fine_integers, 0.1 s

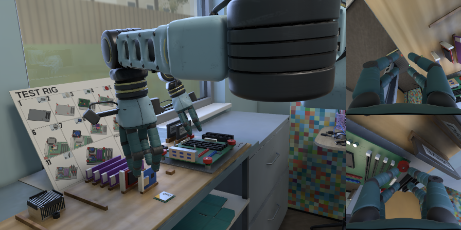R 494 -55 72, -33 -18 -93, 51 -86 -1, 16, tips 18 -16 131, 19 16 131, -19 15 131, -19 -15 131. L 341 400 134, -5 -5 -100, 85 -53 -1, 18, tips 18 17 131, 19 -17 131, -19 -17 131, -19 17 131. Base. Camera -5 783 342, 56 -80 -22, -82 -56 -5
49383,-5491,7192,28875,8006,-5642,1579,1840,-1586,13083,1857,1613,13142,-1857,1546,13134,-1857,-1528,13112,34067,40048,13378,27255,15156,-1053,1761,1848,1658,13134,1857,-1722,13121,-1857,-1707,13094,-1857,1719,13088,0,0,0

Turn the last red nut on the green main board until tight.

50085,-6062,7149,23889,16225,-4681,190,1840,-1187,12983,1857,917,12943,-1857,897,12934,-1857,-879,12912,34053,40018,13382,27250,15150,-1057,1757,1852,1647,13133,1857,-1796,13174,-1857,-1715,13100,-1857,1711,13093,-2,7,3
